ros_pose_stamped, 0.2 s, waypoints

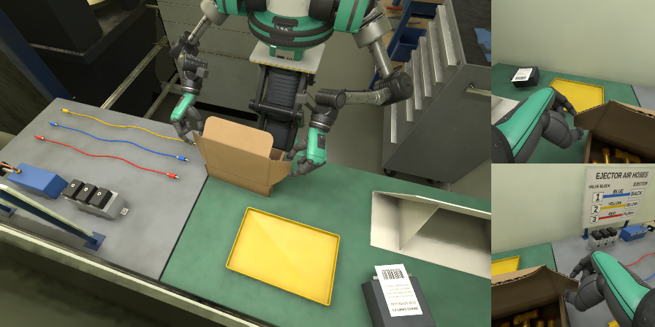R 543 -152 174, 33 49 -80, 83 -56 0, 15, tips 15 25 123, 16 64 124, 7 44 69, -10 42 61, -21 40 55. L 551 161 166, 32 -51 -80, -84 -55 1, 16, tips 15 -22 124, 16 -61 124, 6 -45 67, -10 -43 59, -22 -40 53. Base. Camera 946 191 783, -50 -22 -84, -35 94 -3
right_pose: {position: {x: 0.5428, y: -0.1520, z: 0.1738}, orientation: {x: -0.840, y: -0.443, z: -0.277, w: 0.148}}
right_gripper: {position: 0.0146}
right_thumb: {thumb_x: 0.0146, thumb_y: 0.0247, thumb_z: 0.1234}
right_index: {index_x: 0.0157, index_y: 0.0644, index_z: 0.1242}
right_middle: {middle_x: 0.0065, middle_y: 0.0442, middle_z: 0.0685}
right_ring: {ring_x: -0.0099, ring_y: 0.0421, ring_z: 0.0606}
right_little: {little_x: -0.0213, little_y: 0.0399, little_z: 0.0545}
left_pose: {position: {x: 0.5509, y: 0.1614, z: 0.1664}, orientation: {x: 0.835, y: -0.451, z: 0.276, w: 0.154}}
left_gripper: {position: 0.0159}
left_thumb: {thumb_x: 0.0153, thumb_y: -0.0221, thumb_z: 0.1237}
left_index: {index_x: 0.0160, index_y: -0.0612, index_z: 0.1240}
left_middle: {middle_x: 0.0064, middle_y: -0.0449, middle_z: 0.0670}
left_ring: {ring_x: -0.0103, ring_y: -0.0431, ring_z: 0.0595}
left_little: {little_x: -0.0217, little_y: -0.0401, little_z: 0.0532}
base: {forward: 0.0000, left: 0.0000, turn_left: 0.000}

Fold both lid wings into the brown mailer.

right_pose: {position: {x: 0.5450, y: -0.1703, z: 0.1789}, orientation: {x: -0.796, y: -0.517, z: -0.263, w: 0.171}}
right_gripper: {position: 0.0332}
right_thumb: {thumb_x: 0.0147, thumb_y: 0.0134, thumb_z: 0.1243}
right_index: {index_x: 0.0151, index_y: 0.0786, index_z: 0.1257}
right_middle: {middle_x: 0.0065, middle_y: 0.0430, middle_z: 0.0729}
right_ring: {ring_x: -0.0100, ring_y: 0.0401, ring_z: 0.0636}
right_little: {little_x: -0.0214, little_y: 0.0397, little_z: 0.0558}
left_pose: {position: {x: 0.5538, y: 0.1794, z: 0.1720}, orientation: {x: 0.790, y: -0.525, z: 0.261, w: 0.179}}
left_gripper: {position: 0.0337}
left_thumb: {thumb_x: 0.0153, thumb_y: -0.0128, thumb_z: 0.1241}
left_index: {index_x: 0.0150, index_y: -0.0781, index_z: 0.1255}
left_middle: {middle_x: 0.0064, middle_y: -0.0444, middle_z: 0.0714}
left_ring: {ring_x: -0.0103, ring_y: -0.0423, ring_z: 0.0626}
left_little: {little_x: -0.0208, little_y: -0.0394, little_z: 0.0584}
base: {forward: 0.0000, left: -0.0002, turn_left: 0.000}
